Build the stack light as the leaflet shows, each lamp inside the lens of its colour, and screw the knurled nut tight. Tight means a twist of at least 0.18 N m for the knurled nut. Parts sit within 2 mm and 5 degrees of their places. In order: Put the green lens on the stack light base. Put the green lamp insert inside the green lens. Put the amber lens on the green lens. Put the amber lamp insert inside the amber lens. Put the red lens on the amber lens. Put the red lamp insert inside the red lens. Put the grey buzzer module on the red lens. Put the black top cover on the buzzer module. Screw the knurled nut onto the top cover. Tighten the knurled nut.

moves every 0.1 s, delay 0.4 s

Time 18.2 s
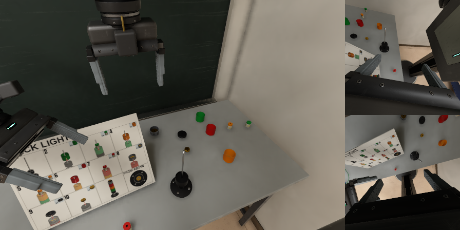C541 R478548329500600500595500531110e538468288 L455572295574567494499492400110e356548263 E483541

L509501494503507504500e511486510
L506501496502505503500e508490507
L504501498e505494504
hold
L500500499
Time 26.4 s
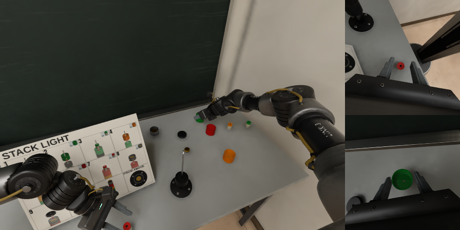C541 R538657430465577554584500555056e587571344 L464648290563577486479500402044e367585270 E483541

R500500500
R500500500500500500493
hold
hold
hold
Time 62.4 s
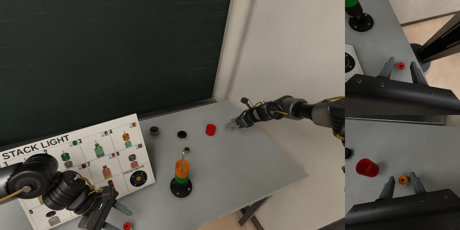C541 R577656413452577543567500575041e618569329 L464648290563577486479500402044e367585270 E483541

R500500500500500500493
hold
R500500499500500500493
hold
R500500500500500500493
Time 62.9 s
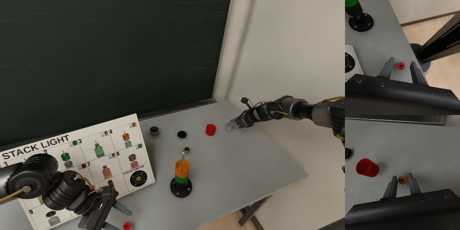C541 R577656414452576543567500575023e618569329 L464648290563577486479500402044e367585270 E483541

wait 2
R499490500
R498478498
R493465491500496500500
R485459483500492500500
R476462473500488500500
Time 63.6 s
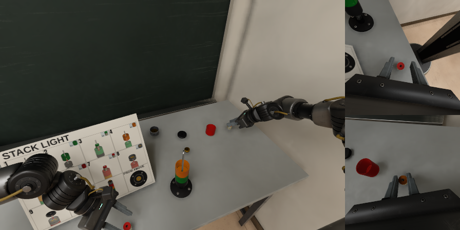C541 R577655413452577543567500575023e618568329 L464648290563577486479500402044e367585270 E483541

R468468464500484500500e513478490
R464472459499481500500
R463474458499481500500
R464475458499481500500
R464474458500481500500
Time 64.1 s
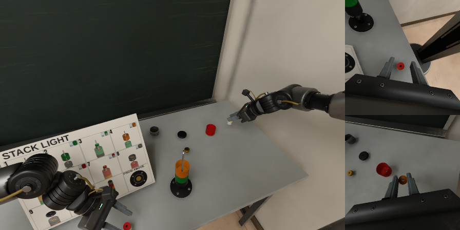C541 R568637403446576536555499584023e626557324 L464648290563577486479500402044e367585270 E483541

R464474458500481500500
R464474457499481500500
R464474457499481500500e494486504
R464474458499481501500e492484506
R464474458499481500500
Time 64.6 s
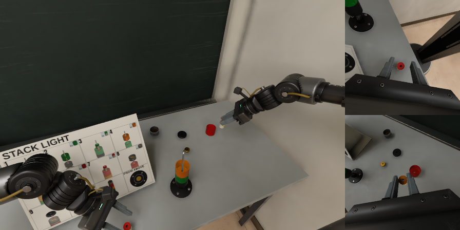C541 R551625383439577519528499596023e629551321 L464648290563577486479500402044e367585270 E483541

R465474457499481500500
R465474457500481500500
R466474458500481500500
R466474459499481500500
R466474459499482500500e477481514
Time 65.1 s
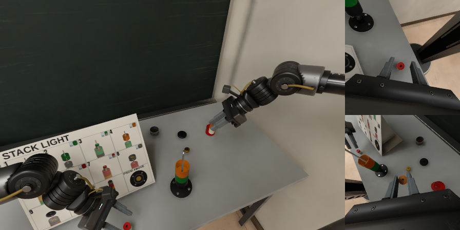C541 R534612362436577497495500600023e625544324 L464648290563577486479500402044e367586270 E483541

R468476461499483501500e476480513
R471478464500484501500
R477482470500486500500
R482486476500490500500
R488490484499493500500
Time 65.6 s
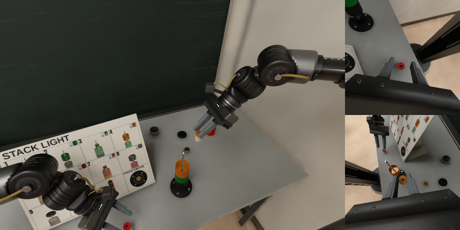C541 R517598340441577477464500593023e615535330 L464648290563577486479500402044e367585270 E483541

R493493491499496500500
R497497496500498500500
hold
hold
hold
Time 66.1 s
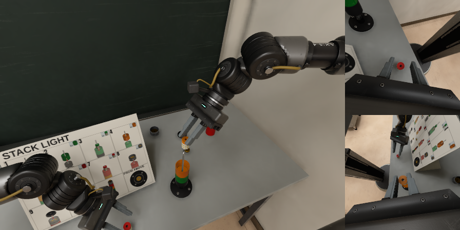C541 R507591327446577466446500584023e606530334 L464648290563577486479500402044e368585270 E483541

R500507501
R500514502
R500517501
R500516501
R500517500
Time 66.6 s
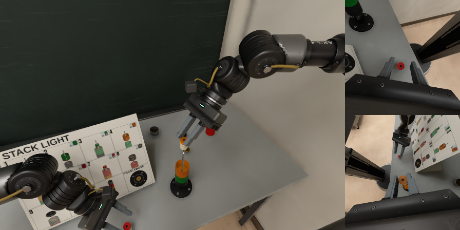C541 R507591327446577465445500584023e606530334 L464648290563577486479500402044e367585270 E483541

R500520500
R500528500
R500535500e496517505
R500539500e497519506
R500537500500500501500e497519505
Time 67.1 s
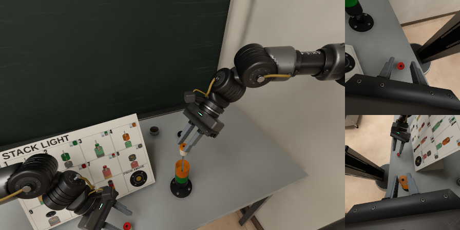C541 R506601327446577465445500584023e605535336 L464648290563577486479500402044e367585270 E483541

R500530500e497516504
R500523500e495514502
R500515500
R500510500
hold
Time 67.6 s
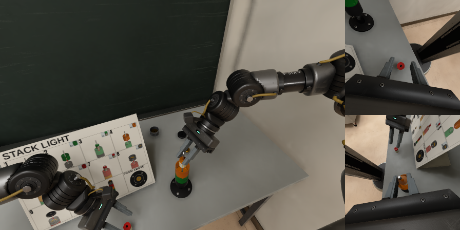C541 R507619327446576465445500584023e603545339 L464648290563577486479500402044e367586270 E483541

hold
hold
R500500500500500500517
hold
hold
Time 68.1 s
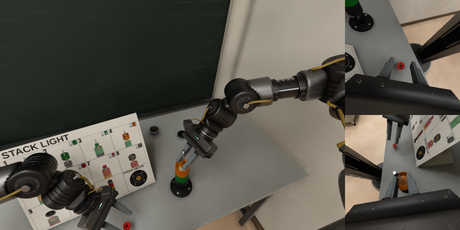C541 R506622327446576465445500584023e603547339 L464647290563577487479500402044e367585270 E483541

hold
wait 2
R508496504
R516492511
R526489520500502500500
R531491526499505500505
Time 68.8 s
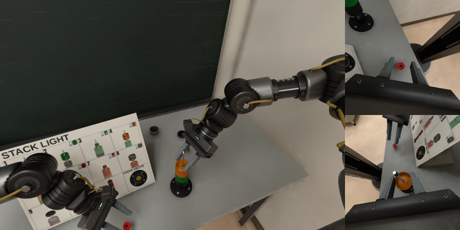C541 R507622327446576465445500584040e603547339 L464647290563577486479500402044e367585270 E483541

R529500533500510500500
R524509539500514499507e515504490
R520516542500517499500e512506493
R518517543500519500504
R519518544500520500500
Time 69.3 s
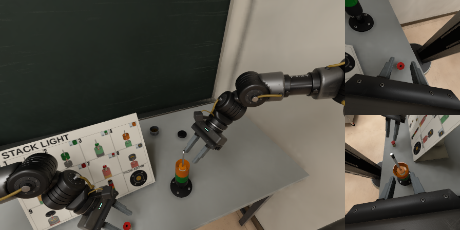C541 R517619336444576467450500586045e613546333 L464647290563577486479500402044e367585270 E483541

R520518543500519500504
R520518543501519500500
R520518543501519500503
R520517544500520499500
R520517543500520500504
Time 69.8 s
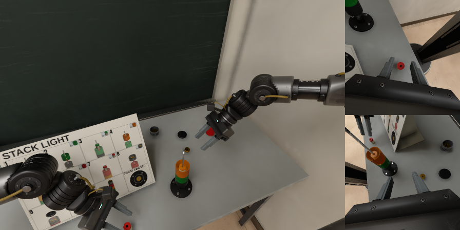C541 R527627359437576486479501598055e618551330 L464648290563577486479500402044e367585270 E483541

R520518543501519500500e497508501
R520518543501519500503
R518516541501518500500
R517514536500516500500
R514511530500514499500
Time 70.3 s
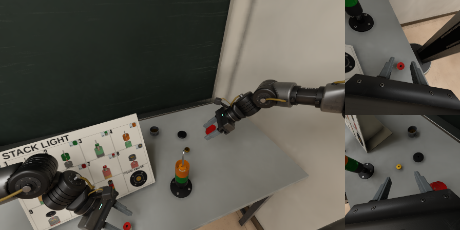C541 R538637381436576508513501599062e618557330 L464648290563577486479500402044e367585270 E483541

R511509523500511499500
R507506516501508500500
R505504510501505500503
hold
hold
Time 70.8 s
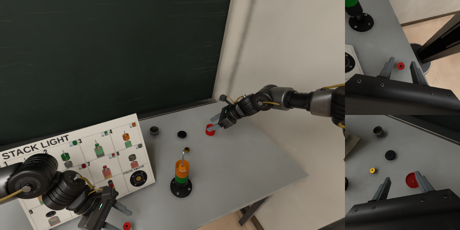C541 R546644399441577525540501592065e614562332 L464648290563577486479500402044e367585270 E483541

R500500500
hold
hold
hold
hold
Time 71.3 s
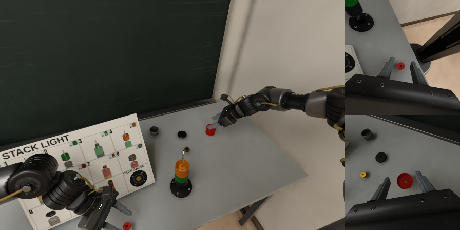C541 R548646403443577529545500589068e614563332 L464648290563577486479500402044e367585270 E483541

R499508500
R499517500
R500523500
R500523501
R500518500
R500511500
R500504500
hold
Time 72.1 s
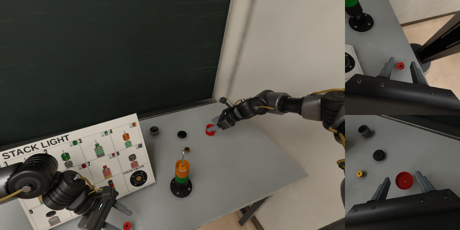C541 R548653403443577529545500589068e612568333 L464648290563577486479500402044e367585270 E483541

hold
R501500500500500500493
hold
hold
R500499500500500500493
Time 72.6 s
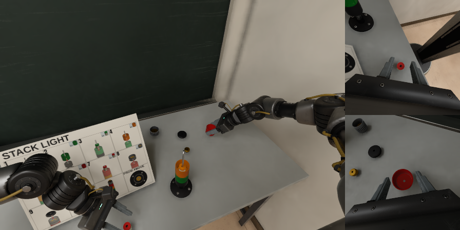C541 R548657404443577529545500589068e611570333 L464648290563577486479500402044e367585270 E483541

R500499500500500500493
R500500500500500500493
R500500500500500500493
R499500500500500500493
hold
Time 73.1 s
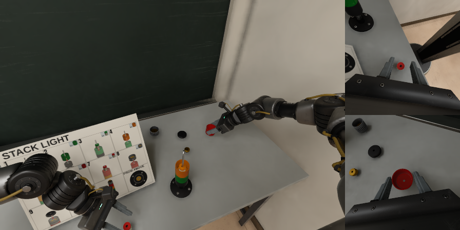C541 R548657404443577529545500589054e611570333 L464648290563577486479500402044e367585270 E483541

hold
R500500499500500500493
hold
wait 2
R500490500
R500479499
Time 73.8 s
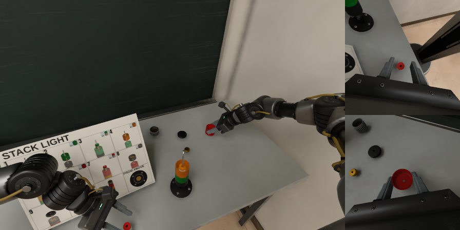C541 R548657404443577529545500589049e611570333 L464648290563577486479500402044e367585270 E483541

R496466494500497500500e509477498
R491458486500494500500
R486457475500490500500
R481460467500486500500
R477463462499483500500
R476465460499483500500
